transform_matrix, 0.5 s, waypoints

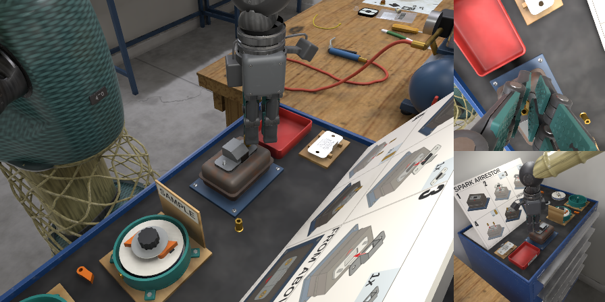R 723 -115 91, 0 1 -100, 52 -85 0, 10. Camera 894 -516 438, -38 64 -67, 88 47 -5
matrix: 0.852 0.523 0.001 0.723 0.523 -0.852 0.005 -0.115 0.003 -0.004 -1.000 0.091; gripper: 0.010

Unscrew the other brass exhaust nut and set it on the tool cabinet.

matrix: 0.094 0.996 0.008 0.706 0.996 -0.094 0.001 -0.106 0.002 0.007 -1.000 0.090; gripper: 0.000
